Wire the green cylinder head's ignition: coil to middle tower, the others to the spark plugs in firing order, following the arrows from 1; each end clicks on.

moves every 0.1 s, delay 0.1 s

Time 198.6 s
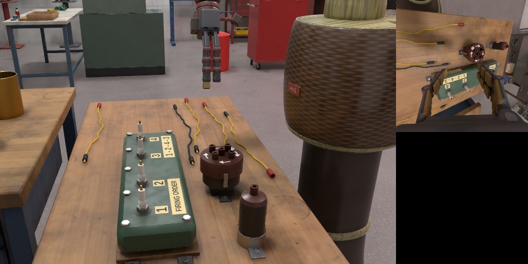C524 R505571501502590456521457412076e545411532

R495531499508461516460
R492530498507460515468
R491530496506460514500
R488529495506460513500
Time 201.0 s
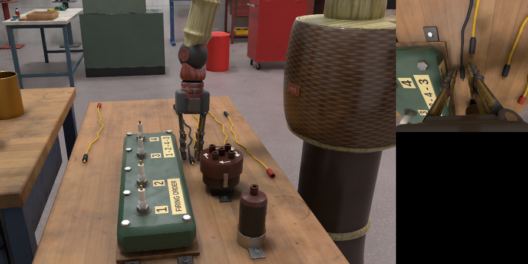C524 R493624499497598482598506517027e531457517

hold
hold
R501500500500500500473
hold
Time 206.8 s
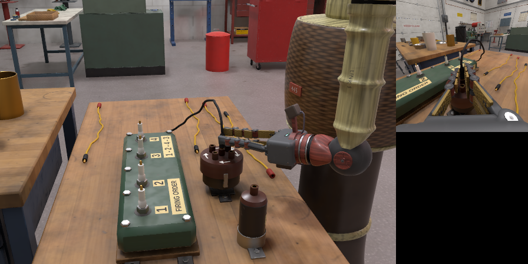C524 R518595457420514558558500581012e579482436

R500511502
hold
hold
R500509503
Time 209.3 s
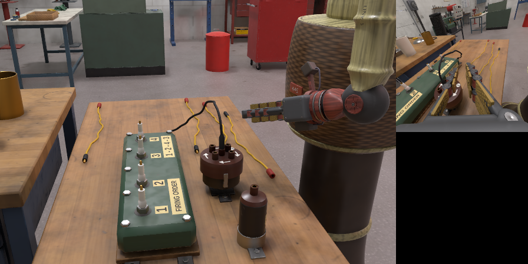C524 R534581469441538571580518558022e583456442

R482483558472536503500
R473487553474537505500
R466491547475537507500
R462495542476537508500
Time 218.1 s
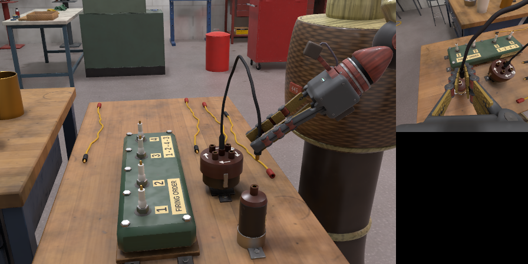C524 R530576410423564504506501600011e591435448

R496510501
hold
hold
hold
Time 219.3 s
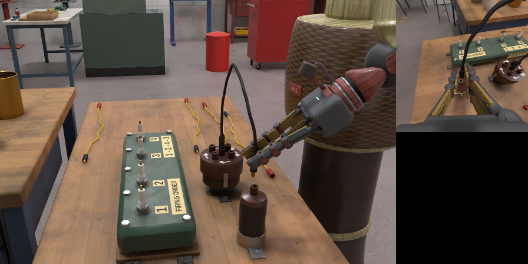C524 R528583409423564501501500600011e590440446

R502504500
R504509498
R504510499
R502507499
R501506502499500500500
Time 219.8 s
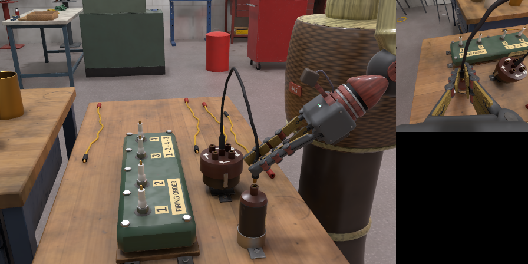C524 R529586408423564501501499600011e590443444

R500506502
R501510501
R501514501
R501512501
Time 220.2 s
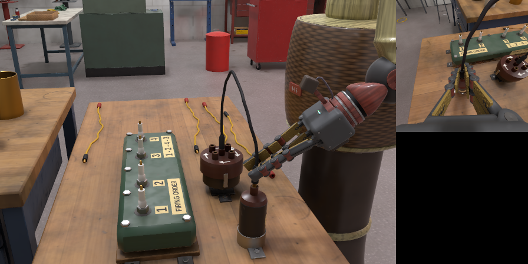C524 R529589408423563501501500600011e590446443

hold
hold
R501502501
R501498501
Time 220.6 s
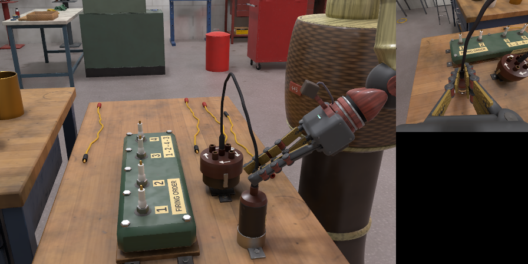C524 R529590408422563501502500600011e590449442

hold
R501497501
hold
hold
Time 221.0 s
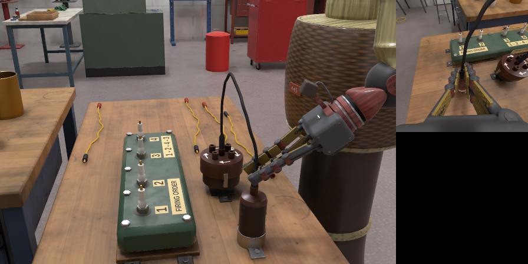C524 R529590408423564501502500600011e590448443

R501497501499500500512
hold
hold
hold
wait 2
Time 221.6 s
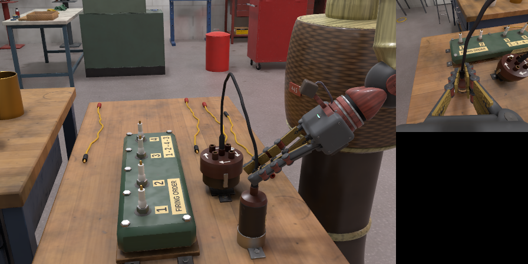C524 R529590408423564501502500600015e590447443

hold
hold
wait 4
R501499502
hold
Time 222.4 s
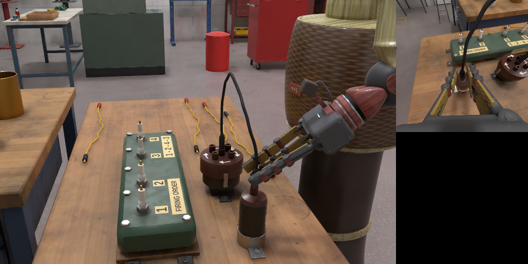C524 R529590408423564501502500600024e590447443

hold
hold
R510494504
R520490508501501499500
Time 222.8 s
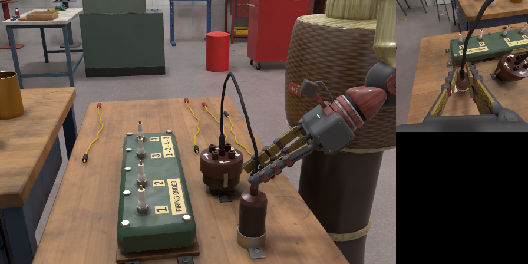C524 R530590409423564501502500600024e591447443

R528486519505506496500
R530484531510512492507
R527484546514519485500
R522486557515524479500
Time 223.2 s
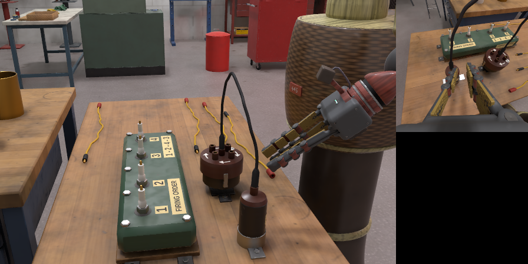C524 R541585417429569515512491599024e595441444

R515488563513527474500
R510490565509528471500
R506492565503527470500
R503494565498527471500
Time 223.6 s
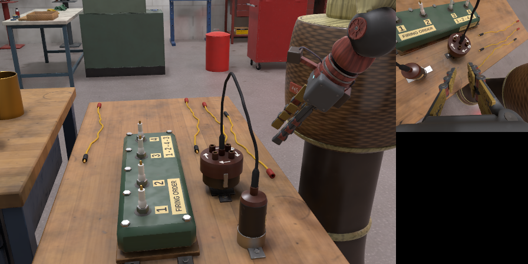C524 R546581442468583546538467586031e584428449

R499495564492527474500
R495497563488526478500
R489500558486524484500
R483504553485523488500
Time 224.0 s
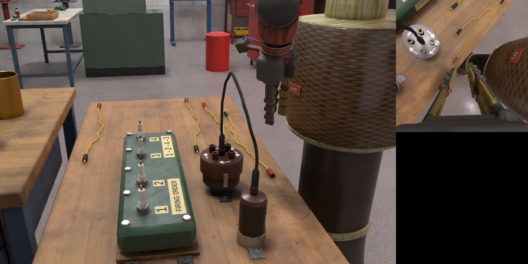C524 R544580468515592537554461575031e560419467

R475508548484523493500
R467512545483523497500
R463515543484523501500
R460517542485523505500
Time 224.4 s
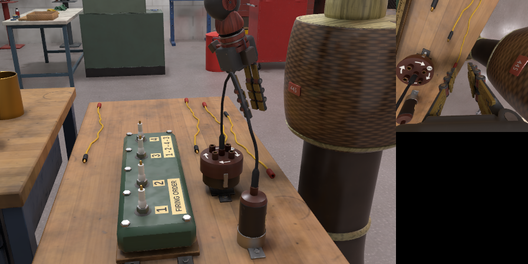C524 R532585487531595507574472561031e540418493

R458519540489523508500
R457521539492522510500
R457524536496521511500
R457526534499520511500
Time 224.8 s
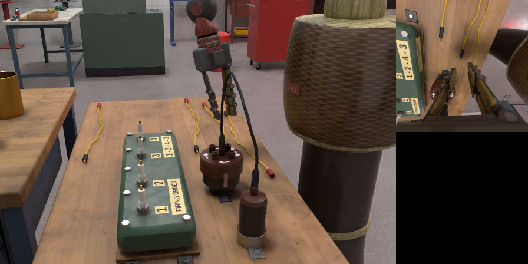C524 R514593504519597483592488537031e530425517

R462527527502516509500
R469528521503513507500
R480525511503509505500
R489519504502506503500
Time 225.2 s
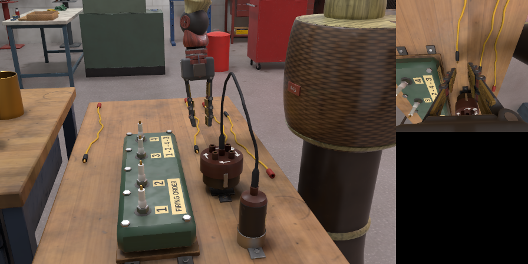C524 R499605515505598481599498515031e526435528

R497510499
R500503498501501502500
hold
hold
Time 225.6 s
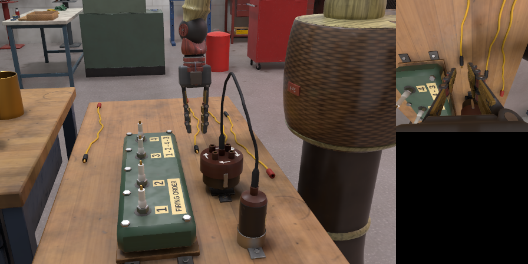C524 R497609515502598483599500511031e524440528

R501498500
hold
R500502501
R500509504
R500516506
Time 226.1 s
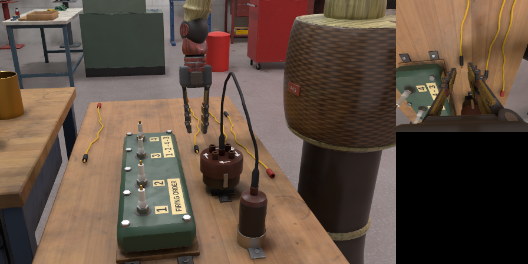C524 R497610515502598483599500512031e525441528

R500523507
R499525505
R500522502500501500500
R501516499
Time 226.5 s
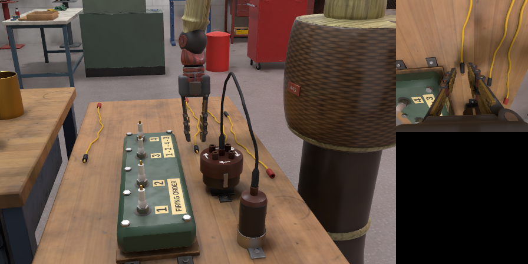C524 R496619518502598483599500512031e522449530

R502511499
R502508499
hold
hold
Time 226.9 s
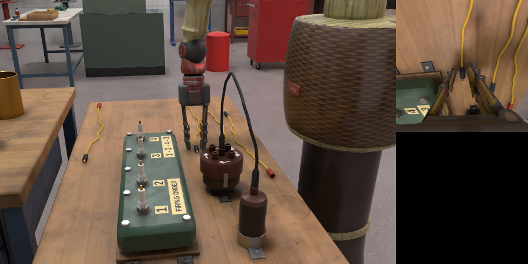C524 R496624518502598483599500511031e521454530

R502501500499500500469
R502500500
hold
R502499500500500501500
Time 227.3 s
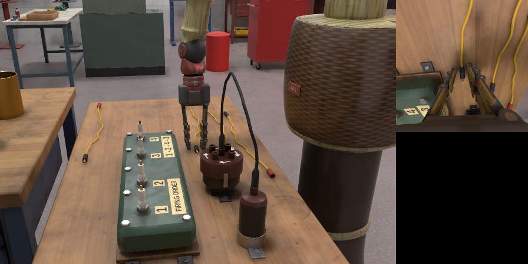C524 R496624518503598483599499511031e521455530

hold
R500499500
hold
hold
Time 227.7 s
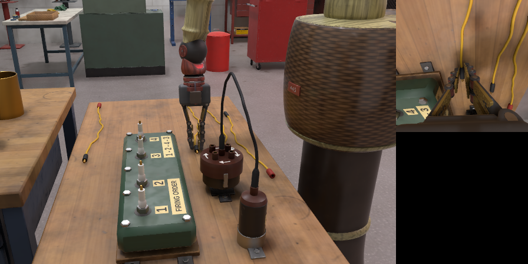C524 R496624518502598483599499511013e521455530

hold
hold
hold
hold
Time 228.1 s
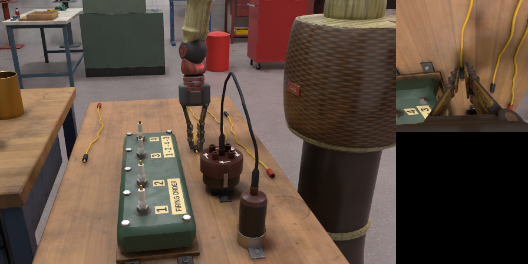C524 R496624518502598483599500511012e521455530

R502499498
hold
hold
hold
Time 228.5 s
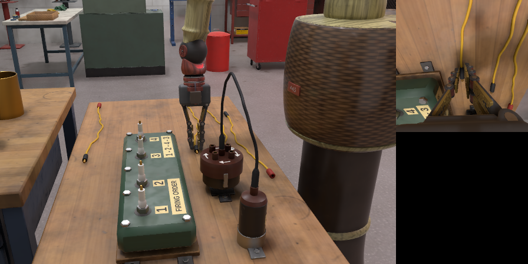C524 R496624518502598483599500511012e521455530

R502488499500499500500
R502476497499499499500
R500461491499498497500
R500454484499497494500
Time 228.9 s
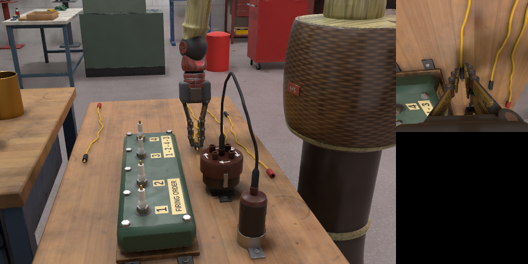C524 R496620517502598482599500512012e522451530

R497450471500495490500
R497452459503494486500
R496458450509492481500
R496464446515492479500
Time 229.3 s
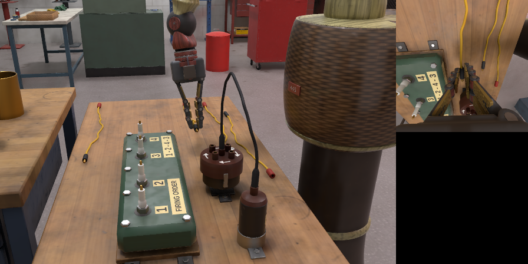C524 R495601506515597483598488517012e521435521

R496472446522493481500
R497477449528494485500
R499482453532494490500
R501485456533494495500
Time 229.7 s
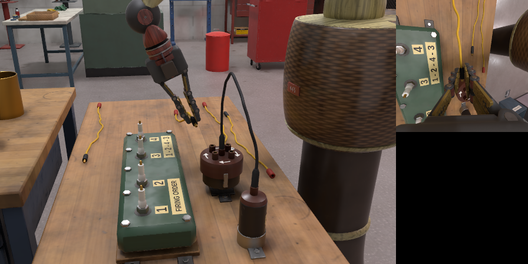C524 R493589484540591513589458518012e519438496

R504488459534494500500
R506491462534495504500
R507493464533495507500
R509495466532495510500
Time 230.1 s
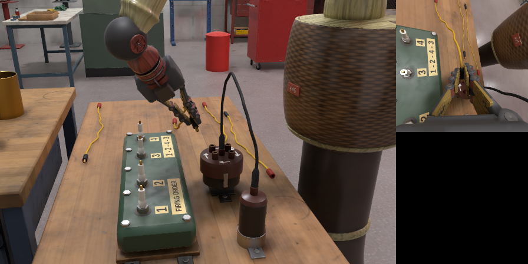C524 R494584467540573555587451503012e524453469

R512496467531494513500
R516498468530494516500
R519500469529493518500
R522503473528493519500
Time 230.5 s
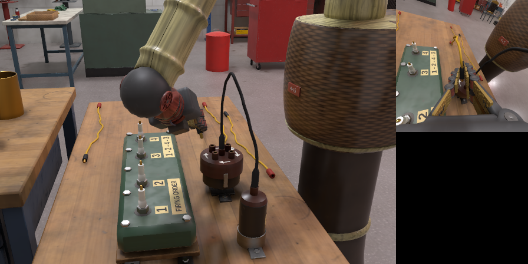C524 R499583452525548584594468491012e533474449

R524507486524494519500
R522510500519495516500
R515509512512496510500
R508508517
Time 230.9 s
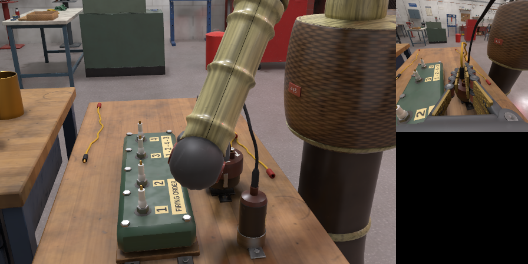C524 R508586445508521597600496492012e545495439

R503503513501500501500
hold
hold
hold
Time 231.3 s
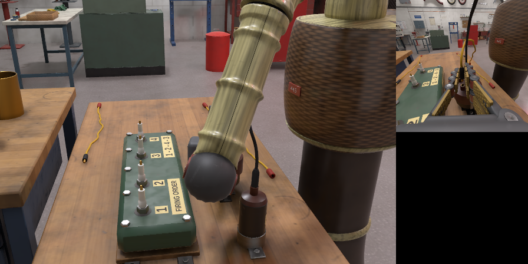C524 R510588449506517598600500494012e545497439

hold
hold
R501498503
R500498504
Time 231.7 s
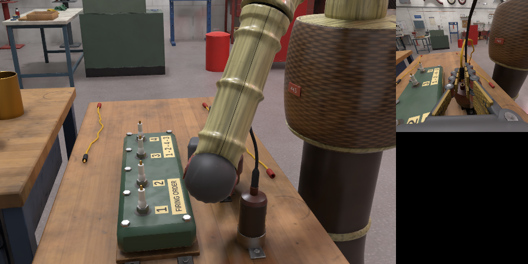C524 R510588449506517598600500494012e545497439

hold
hold
hold
hold
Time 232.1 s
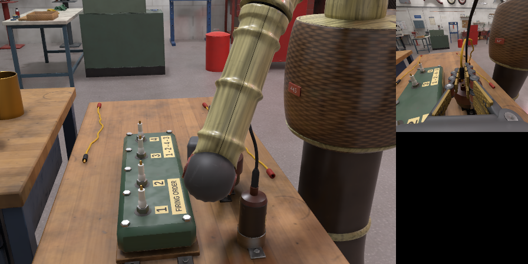C524 R510588449506517598600500494012e545497439

hold
hold
R502504503
R502509503500500501500
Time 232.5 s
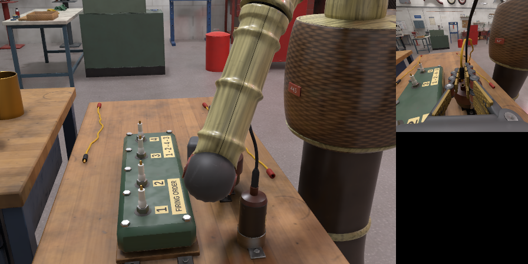C524 R510588449506517598600500494012e545497439

R502510503
R501508502
R501506502
R501507502
